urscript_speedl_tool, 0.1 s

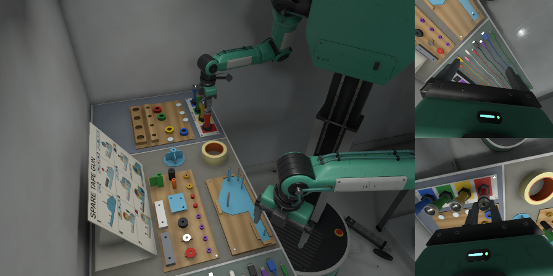R 8 797 1132, 1 100 0, 27 0 -96, 26. L 185 676 423, 0 100 0, 82 0 -57, 110. Base. Camera 929, 1 66 75, 100 -1 0

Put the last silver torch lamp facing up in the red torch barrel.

speedl(in_tool([-0.001, -0.002, 0.026, 0.00, 0.00, 0.00]), a=5) # right
rq_move(208) # right
speedl(in_tool([0.000, 0.000, 0.000, 0.00, 0.00, 0.00]), a=5) # left
rq_move(0) # left
set_base([0.000, 0.000, 0.00])
